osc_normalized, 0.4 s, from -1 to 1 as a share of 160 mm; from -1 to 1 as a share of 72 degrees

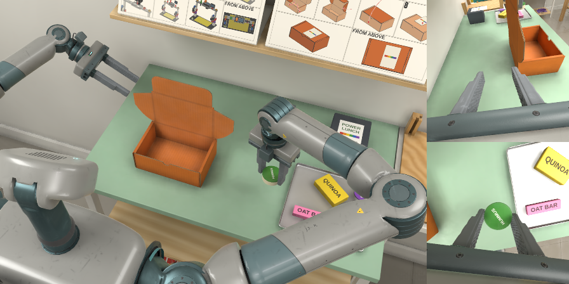R 528 -304 117, 7 -5 -100, -34 -94 2, 54. L 692 210 142, 0 -88 -47, -100 0 0, 57. Base. Camera -221 -387 1157, 60 20 -78, 34 -94 1

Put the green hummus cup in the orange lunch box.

[0.070, 0.729, 0.048, 0.001, 0.009, 0.106, 0.23, 0.001, 0.002, -0.001, 0.000, 0.000, 0.000, 0.12, 0.000, 0.000, 0.000]
